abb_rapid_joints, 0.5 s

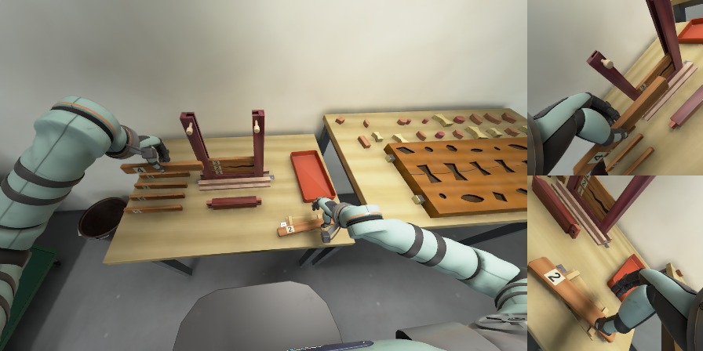R joints 12 60 -35 137 42 -86 82, 365 -228 800, 0 0 -100, 99 11 0, 49, tips 13 8 104, 18 70 105, 4 70 106. L joints 46 52 -18 125 98 -129 94, 471 218 984, -10 -1 -100, -99 8 10, 7, tips 13 -30 105, 19 -50 104, 4 -50 102. Torso joints 229. Base. Camera 146 -9 1345, 60 -8 -80, -11 -99 2
T_ROB_R: MoveAbsJ [12.4,59.9,-35.4,137.1,42.3,-85.7,82.4], vmax, fine, tool0;
T_ROB_R: g_MoveTo 48.8;
T_ROB_R: Set_thumb [13.0,8.5,104.4];
T_ROB_R: Set_index [18.0,69.9,105.3];
T_ROB_R: Set_middle [3.6,69.9,105.6];
T_ROB_L: MoveAbsJ [46.1,51.8,-17.9,124.7,97.6,-129.1,93.8], vmax, fine, tool0;
T_ROB_L: g_MoveTo 7.1;
T_ROB_L: Set_thumb [13.4,-30.4,104.8];
T_ROB_L: Set_index [18.7,-50.5,103.7];
T_ROB_L: Set_middle [4.1,-49.7,102.3];
Set_torso [228.9];
Set_base [0.0,0.0,0.0];

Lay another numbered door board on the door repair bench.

T_ROB_R: MoveAbsJ [12.5,59.9,-35.4,137.0,42.3,-85.8,82.4], vmax, fine, tool0;
T_ROB_R: g_MoveTo 48.4;
T_ROB_R: Set_thumb [12.4,8.3,103.9];
T_ROB_R: Set_index [18.0,69.7,105.3];
T_ROB_R: Set_middle [3.5,69.8,105.6];
T_ROB_L: MoveAbsJ [20.3,46.5,-4.1,124.1,77.7,-112.3,65.2], vmax, fine, tool0;
T_ROB_L: g_MoveTo 0.0;
T_ROB_L: Set_thumb [13.5,-41.9,101.7];
T_ROB_L: Set_index [18.1,-44.8,101.7];
T_ROB_L: Set_middle [3.5,-44.5,99.7];
